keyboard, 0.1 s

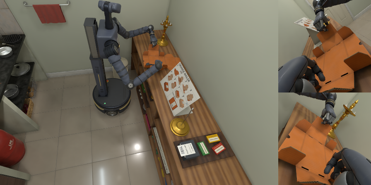R 256 1096 1166, 5 96 28, 17 -29 94, 19, tips 16 18 106, 18 61 108, 6 43 74, -10 41 66, -21 39 60. L 236 1096 1503, 9 96 -27, -28 29 92, 20, tips 16 -18 106, 18 -62 107, 7 -44 74, -10 -40 66, -21 -39 59. Base. Camera 1186, 6 80 60, 100 -7 0

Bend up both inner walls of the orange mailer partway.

R> f1 s2 i1 q1 x2 index 0 -1 0 L> w2 e1 x2 index 0 1 0
